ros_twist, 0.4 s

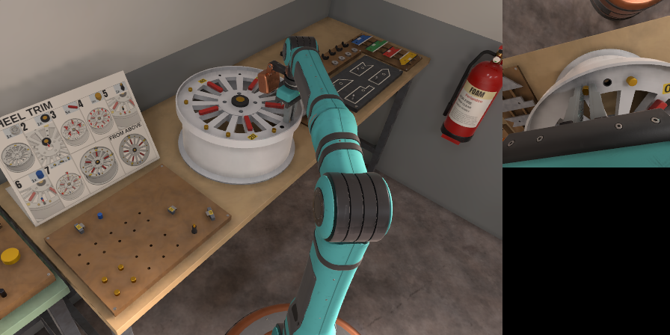R 499 -360 167, 0 0 -100, -10 99 0, 11. Base. Camera -105 459 919, 48 -53 -70, -69 -72 8

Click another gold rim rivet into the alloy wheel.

twist: {linear: {x: -0.001, y: 0.003, z: -0.002}, angular: {x: -0.01, y: 0.00, z: 0.00}}
gripper: {position: 0.028}
cmd_vel: {linear: {x: 0.000, y: 0.000}, angular: {z: 0.000}}
